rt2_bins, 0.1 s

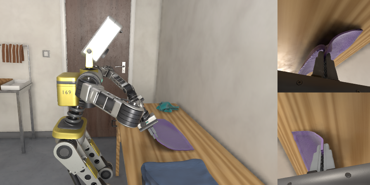R 412 -166 856, 53 1 -85, -85 -3 -53, 3. L 399 208 857, 54 -39 -75, 84 27 46, 3. Base. Camera 167 -1209 1363, 13 96 -24, 99 -12 5

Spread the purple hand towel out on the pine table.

0 124 128 125 129 126 128 254 124 128 125 128 128 128 252 128 128 128
